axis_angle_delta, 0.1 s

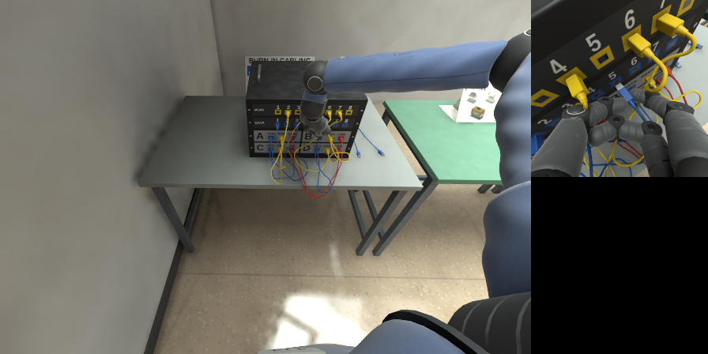R 885 -421 1004, 55 -36 -75, -74 -62 -25, 0, tips 0 2 167, 15 26 177, -15 -24 120. Base. Head -14 46. Camera 134 -26 1571, 67 -16 -73, -24 -97 0

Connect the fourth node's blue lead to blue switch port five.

position: 0.3 -0.1 -0.1; rotation: -0.07 0.62 -0.78 0.9; thumb: 0.0 1.4 -1.0; index: 0.0 -2.5 -0.9; middle: 0.0 -0.1 -0.1
base: 0.0 0.0 0.0
head: 0.1 0.0
